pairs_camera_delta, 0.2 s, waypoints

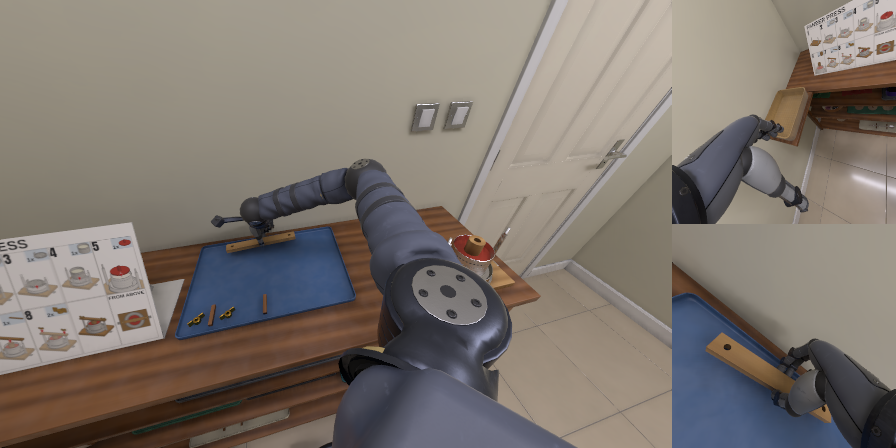R -265 57 797, 0 78 63, -30 -60 74, 25, tips 15 28 124, 23 67 125, 6 68 125, -10 41 58, -21 40 53. L -463 374 -140, 0 78 63, 85 33 -41, 96, tips 15 12 123, 21 -106 124, 4 -106 125, -13 -107 122, -28 -104 102. Base. Head -59 39. Camera 1437, 0 -78 -63

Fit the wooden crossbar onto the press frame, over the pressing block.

R: position x=+24 y=-22 z=-16 rotation rx=+0.0 ry=-1.0 rz=-0.8 grip=-15 thumb thumb_x=+2 thumb_y=+20 thumb_z=-6 index index_x=-1 index_y=-11 index_z=-3 middle middle_x=+0 middle_y=-9 middle_z=-3 ring ring_x=+0 ring_y=+0 ring_z=-1 little little_x=+0 little_y=+0 little_z=-1 | L: position x=+0 y=-1 z=-1 rotation rx=+0.0 ry=+0.0 rz=+0.1 | base forward=+0 left=+0 turn_left=+0.0
